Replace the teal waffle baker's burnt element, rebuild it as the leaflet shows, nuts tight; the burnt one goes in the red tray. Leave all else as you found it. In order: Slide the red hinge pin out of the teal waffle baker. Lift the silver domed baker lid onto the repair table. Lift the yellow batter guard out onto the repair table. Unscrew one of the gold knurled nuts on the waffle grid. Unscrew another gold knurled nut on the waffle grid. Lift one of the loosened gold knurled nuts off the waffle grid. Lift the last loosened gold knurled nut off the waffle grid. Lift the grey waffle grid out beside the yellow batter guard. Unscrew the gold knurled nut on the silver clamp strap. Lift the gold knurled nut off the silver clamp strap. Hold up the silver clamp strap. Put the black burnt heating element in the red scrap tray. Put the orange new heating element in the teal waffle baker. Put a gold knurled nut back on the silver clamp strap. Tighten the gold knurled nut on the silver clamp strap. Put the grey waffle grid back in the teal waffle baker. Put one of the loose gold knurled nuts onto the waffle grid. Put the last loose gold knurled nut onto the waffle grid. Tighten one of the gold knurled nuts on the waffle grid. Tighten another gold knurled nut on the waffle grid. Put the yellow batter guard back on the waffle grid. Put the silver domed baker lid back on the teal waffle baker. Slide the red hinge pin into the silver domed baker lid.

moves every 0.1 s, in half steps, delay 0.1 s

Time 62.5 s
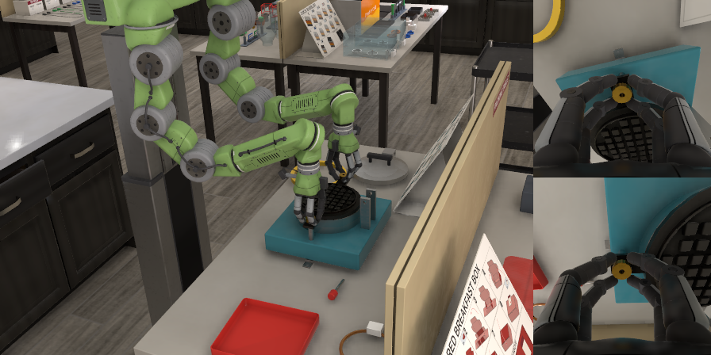C528 R520735626500600500555500584012t519486647i518514647m482514646r482486647e447692639 L549735685500600500568500427013t519514646i518486647m482486647r482514647e484687724

R497500499500622500500 L496500502500622500500
R498498501502622499500 L498498501500622500500
R498498501500622500500 L499498498500622500500
R498498501500622500500 L498498501499622498500
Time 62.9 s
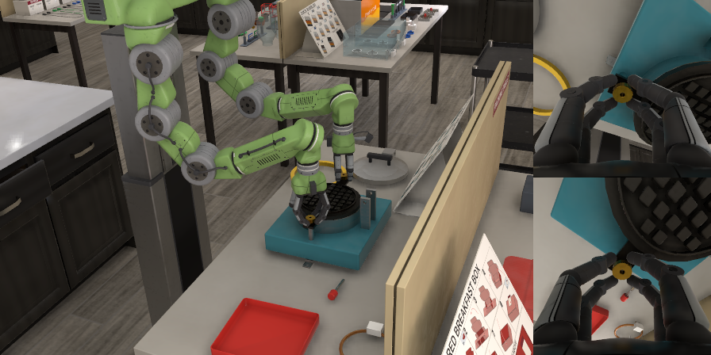C528 R520735626500600501599500510012t519486647i518514647m482514646r482486647e447694639 L549735685500600501486501401013t519514646i518486647m482486647r482514647e483683724

R498498501500622500500 L498498501499622498500
R498500501500614500500 L498498501500614500500
R498498501500574500500e504508500 L498498501500574500500e502478499
L498500501500528500500
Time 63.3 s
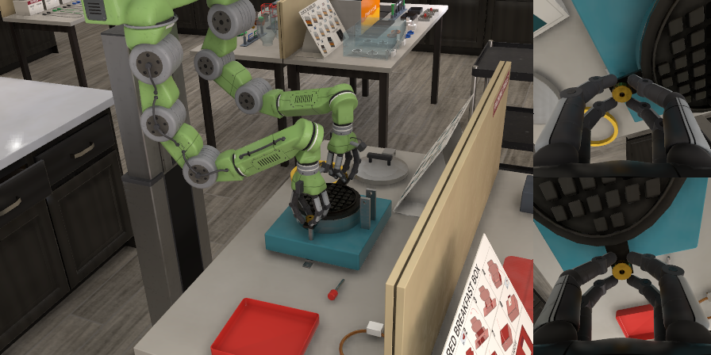C528 R520735626500600500575500434012t519486647i518514647m482514646r482486647e448696639 L549735685500600500418500443013t519514646i518486647m482486647r482514647e483680724

hold
hold
R498500501t500503500i500497500m500498500r500503500 L498496501498498501500t500498500i500503500m500503500r500497500
R497502499498498501500t500505500i500495500m500495500r500505500 Lt500496500i500505500m500505500r500494500
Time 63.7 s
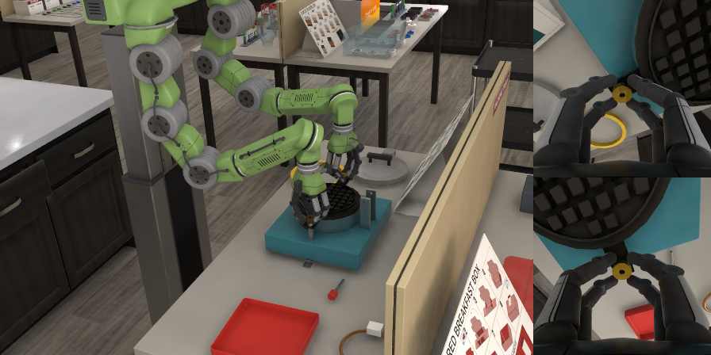C528 R520735626500600500571500430012t519486647i518514647m482514646r482486647e448697639 L549735685500600500415500448013t519514646i518486647m482486647r482514647e483678724

R497500499498496501500t500505500i500495500 L498496501500496500500t500496500i500506500m500505500
R500498500499496498500t500505500i500494500m500495500r500505500 Lt500496500i500506500m500505500r500494500
R498498501499496498500t500501500i500494500m500495500r500505500 L499498498500496500500t500495500i500506500m500505500r500494500
R498500501500488500500i500495500m500495500r500505500 L497500499500488500500i500501499m500505500
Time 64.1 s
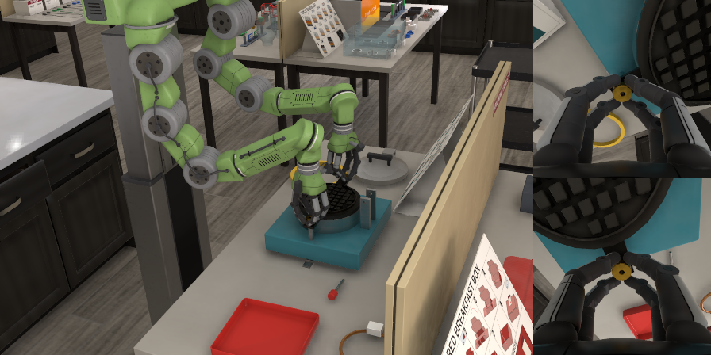C528 R520735626500600500573499432001t519491647i518509647m482509647r482491647e448697639 L549735685500600500416500446003t519510647i518490647m482491647r482508647e483678724

R498500501500450500500t500508496i500490495m500490495r500510495 L498500501500448500500t500495500r500496499
R498500501500406500500t500522488i500471481m500472482r500529482 L498500501500406500500t499487494i500522489m500521489r500478488
R498498501500382500500t500530481i500461469m500462471r500540469 L498498501500384500500t499477486i500536478m500535477r500465476
R498496501500378500500t499531478i500458464m500459466r500542465 L498498501500378500500t499469477i500546463m500545461r500455461
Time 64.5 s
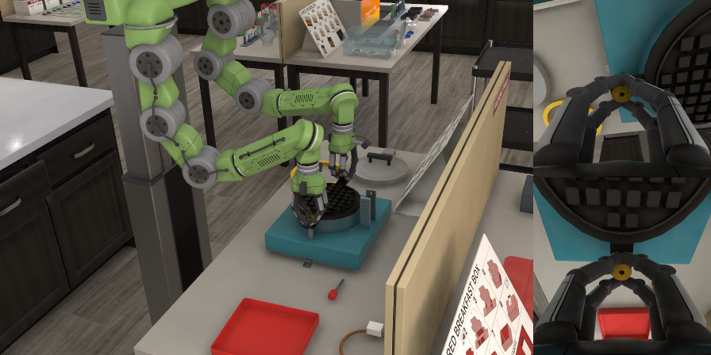C528 R520735626500600500596500471000t519495645i518505646m482505645r482494646e447696639 L549735685500600500449500414000t519505646i518494646m482494647r482505647e483680724

R497496499500378500500t499532476i500455460m500457462r500545461 L497496499500378500500t500467474i500547458m500548457r500453457
R497496499500378500500t499533474i500454457m500456460r500546458 L497496499500378500500t500467474i500546457m500549454r500453455
R497496499500378500500t499533475 L497496499499378498500
R497496499500378500500 L498496501500376500500t499468474
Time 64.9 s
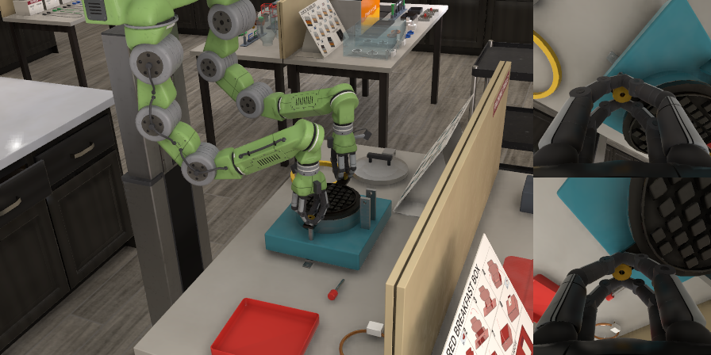C528 R520735626500600500588500547000t519496644i518505646m482504644r482495645e447694639 L549735685500600500524500403000t519503645i518496645m482495646r482503646e483683724

R497496499500378500500 L498496501500378500500
R498496501500378500500 L500496500502378499500i500547456m500548455
R498496501500378500500 L498496501502378499500
R497496499500378500500 L498496501500378500500
